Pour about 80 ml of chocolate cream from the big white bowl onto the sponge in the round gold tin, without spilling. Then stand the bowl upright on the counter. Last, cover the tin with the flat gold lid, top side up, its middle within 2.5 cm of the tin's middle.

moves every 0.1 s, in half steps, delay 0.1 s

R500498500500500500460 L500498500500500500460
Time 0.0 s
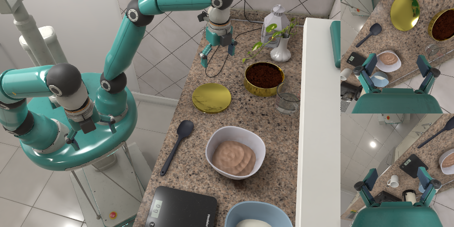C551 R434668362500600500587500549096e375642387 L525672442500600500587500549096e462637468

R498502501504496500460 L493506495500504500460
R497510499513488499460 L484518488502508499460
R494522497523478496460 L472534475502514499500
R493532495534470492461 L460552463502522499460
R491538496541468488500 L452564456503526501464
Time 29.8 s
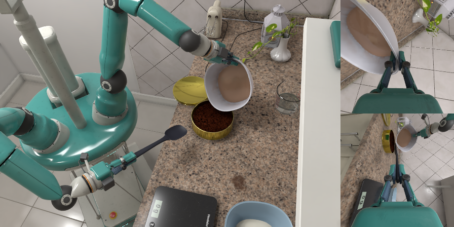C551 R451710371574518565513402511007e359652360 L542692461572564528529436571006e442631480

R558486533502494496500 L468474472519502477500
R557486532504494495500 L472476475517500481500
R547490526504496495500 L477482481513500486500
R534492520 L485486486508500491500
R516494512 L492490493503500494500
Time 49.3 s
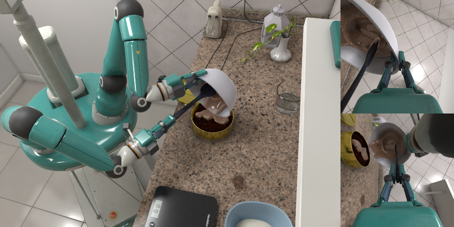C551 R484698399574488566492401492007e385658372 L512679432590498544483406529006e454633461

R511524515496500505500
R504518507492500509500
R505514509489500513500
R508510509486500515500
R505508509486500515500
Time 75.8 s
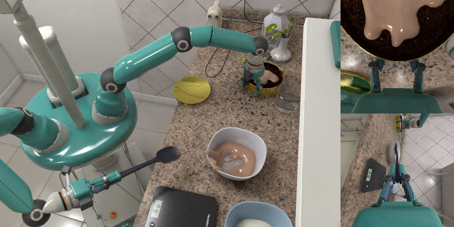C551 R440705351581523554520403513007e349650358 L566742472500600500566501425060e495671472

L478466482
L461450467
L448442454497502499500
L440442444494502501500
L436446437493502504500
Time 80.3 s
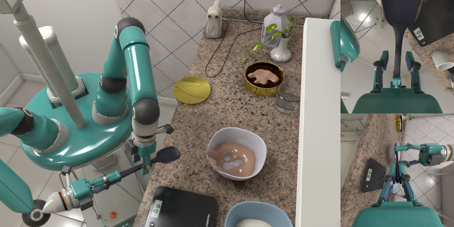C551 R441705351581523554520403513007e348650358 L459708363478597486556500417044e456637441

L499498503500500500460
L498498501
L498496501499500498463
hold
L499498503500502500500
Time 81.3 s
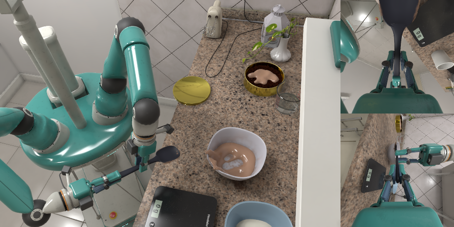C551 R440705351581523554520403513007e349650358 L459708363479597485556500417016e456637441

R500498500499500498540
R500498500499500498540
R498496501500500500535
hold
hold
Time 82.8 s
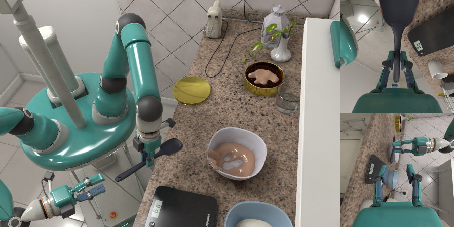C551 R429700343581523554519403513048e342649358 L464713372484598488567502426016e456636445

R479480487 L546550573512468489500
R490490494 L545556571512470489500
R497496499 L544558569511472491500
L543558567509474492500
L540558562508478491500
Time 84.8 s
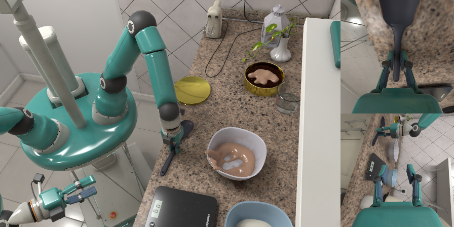C551 R425697340581523554519403513048e339649359 L483746401501600500591499459016e464639451

L498500501501500502528
hold
hold
hold
hold
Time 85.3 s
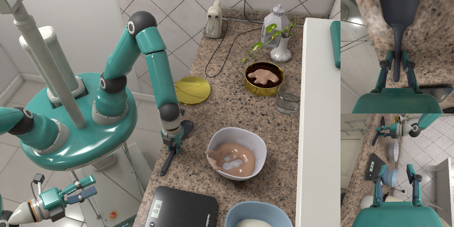C551 R425697340581523554519403513048e339649359 L483746401500600501591500459030e464639451

hold
L500496500
hold
hold
hold
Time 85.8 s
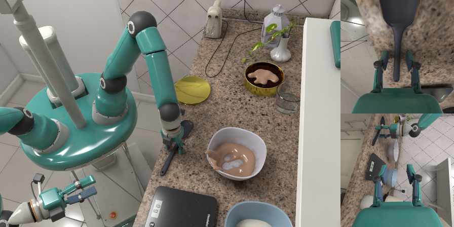C551 R425697340581523554519403513048e339649359 L483746401500600501591500459044e464639451

L501476502
L500456507
L502448527503494505500
L503450549510486513500
L500464569517474525500
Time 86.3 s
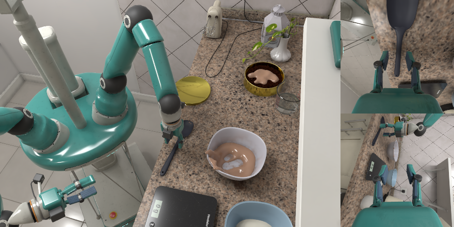C551 R425697340581523554519403513048e339649359 L483737405497600502592504462044e461637456

L494480577523466535500
L486490584524462542500
L478494586521460545500
L470492584515458547500
L464490578511456544500
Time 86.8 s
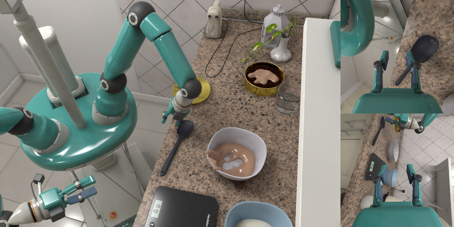C551 R425697340581523554519403513048e339649359 L479733427459590512591542498044e464638463

L459490570507456544500
L455490563503456545500
L457488557499456542500
L459488553494454538500
L463490549489452536500
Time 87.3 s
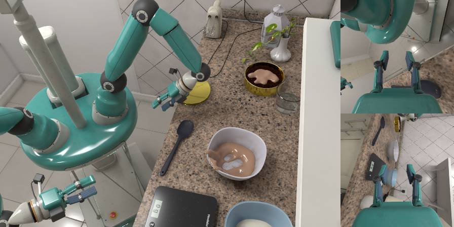C551 R425697340581523554519403513048e339649359 L468731444425565487559574532044e466640471

L468492544488450535500
L477496543485448530500
L486498545483448526500
L495502547481448523500
L504506551480446518500
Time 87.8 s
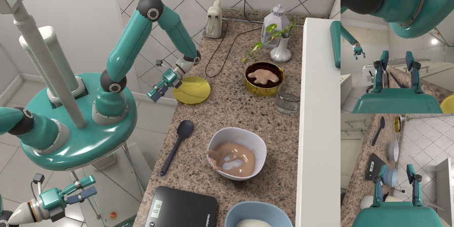C551 R425697340581523554519403513048e339649359 L461730457428537441517591537044e469644483

L516508556479444512500
L524512562479444507500
L531516570480444505500
L538520575480442502500
L544522581482442497500
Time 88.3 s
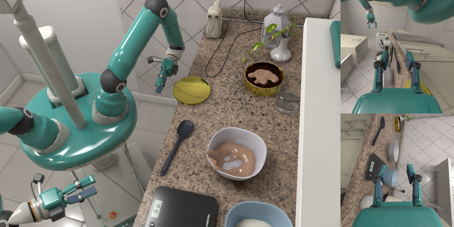C551 R425697340581523554519403513048e339649359 L467733474469516406493598519044e471656503

L547524586484442493500
L548528588487440489500
L546532584489442488500
L540534574493450488500
L537534560497462490500
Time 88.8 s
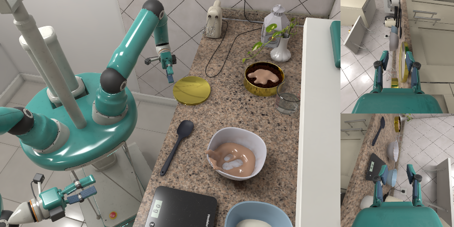C551 R425696341581523554519403513048e339649359 L479741498524502403496600501044e465672524

L530532540499480494500
L524528526499494498500
L513516511
L504504502
hold
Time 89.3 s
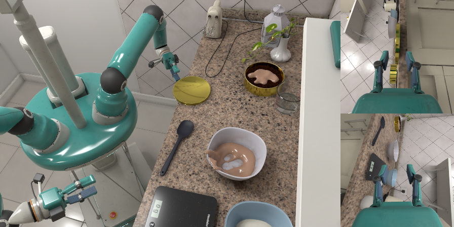C551 R425696341581523554519403513048e339649359 L485748506537499407500600500044e463683531

hold
L505498488
L509498476
L512498468
L512498465
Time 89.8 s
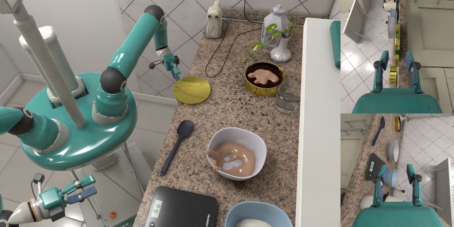C551 R425696340581523554519403513048e339649359 L486748503537500407500600500044e464682530

L513498470
L509498476
L505498488
L501498497
hold
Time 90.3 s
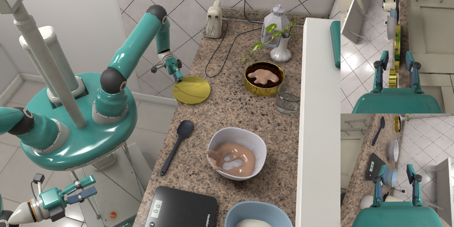C551 R425697340581523554519403513048e339649359 L489748497537500407500600500044e467680527

hold
L500498500500500500460
L500498500500500500460
L500498500500500500460
L500498500500500500463
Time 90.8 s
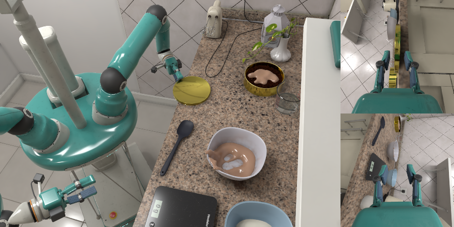C551 R425697340581523554519403513048e339649359 L488749497537500407500600500031e467680527

hold
hold
hold
hold
hold
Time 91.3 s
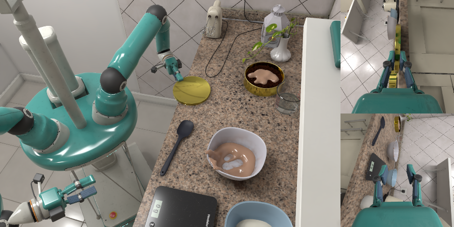C551 R425697340581523554519403513048e339649359 L488748497537499407500600499011e467680527

hold
L502482499
L504464495
L514442485502496499500
L526428473500490500500
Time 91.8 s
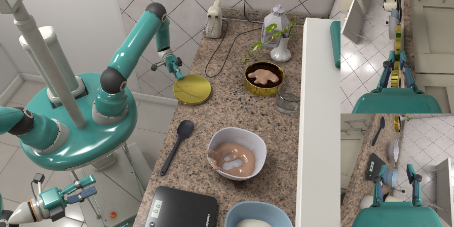C551 R425697341581523554519403513048e339649359 L489743496538500407500600500011e467677526

L541426458501482502500
L556434449501476502500
L572450449503470501500
L585464456503464501500
L592476468500460500500
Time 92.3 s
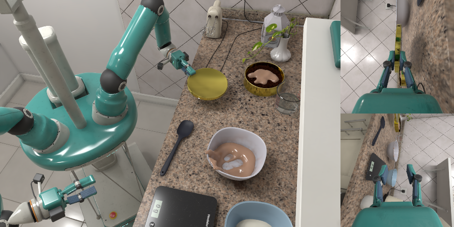C551 R425697340581523554519403513048e339649359 L505727484557503418498600502011e467658511

L592486480500460500500
L584494489501460502500
L576498496500460500500
L572500500500460500500
L573502502500460500500
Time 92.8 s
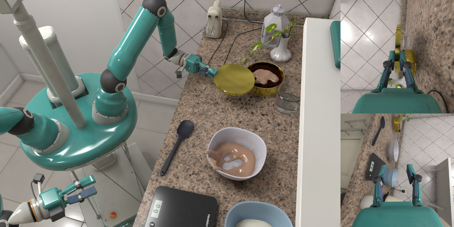C551 R425697340581523554519403513048e339649359 L528724479583503444497600502011e470652499

L576504507500460500500
L579508513500460500500
L582512518500464500500
L578516520501470502500
L561516518501478502500
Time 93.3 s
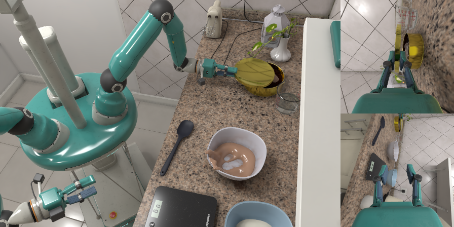C551 R425697340581523554519403513048e339649359 L550726482597503476497600500011e477654492

L540510514500486500500
L520504507
L506500503
hold
hold
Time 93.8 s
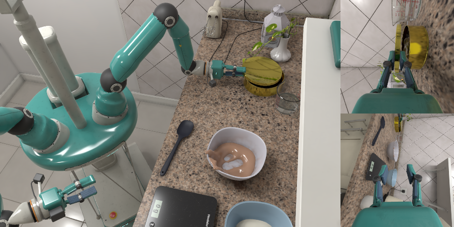C551 R425697340581523554519403513048e339649359 L557729485599504484496600500011e481657490

L498506501
L498514501
L498518501
L498520501
L498518501
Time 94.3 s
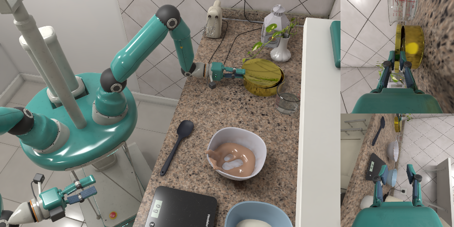C551 R425697340581523554519403513048e339649359 L557732485599504484496600500011e482659491

L498516501
L498512501
hold
hold
L500500500502500503518
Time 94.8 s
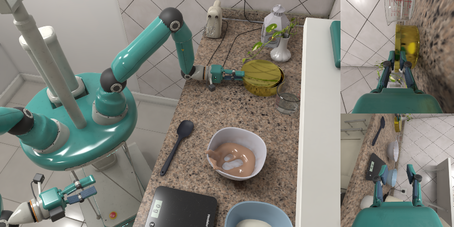C551 R425697340581523554519403513048e339649359 L557735485599502484498600500012e485663492

hold
hold
hold
hold
L498498501
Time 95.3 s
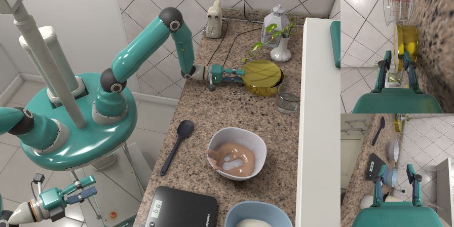C551 R425697340581523554519403513048e339649359 L557735485599504484497600501030e485662491

hold
hold
L498496501
L486496503
L473498506
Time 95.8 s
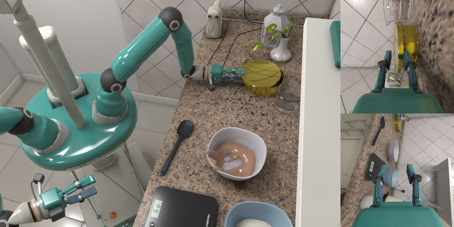C551 R425697340581523554519403513048e339649359 L556735485599504484496600501030e484662491

L472496511499498503500
L477492516500496507500
L488488523502496511500
L499484526503496512500
L511488519502498511500
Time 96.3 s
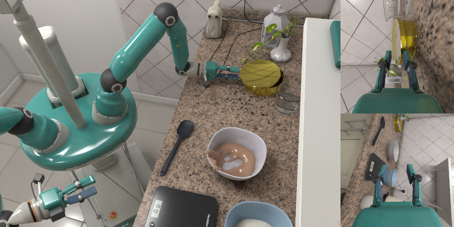C551 R425697340581523554519403513048e339649359 L550733489599510487490600501030e480658492

L518494508501498506500
L521496500
L520498498
L520498498
L520498498
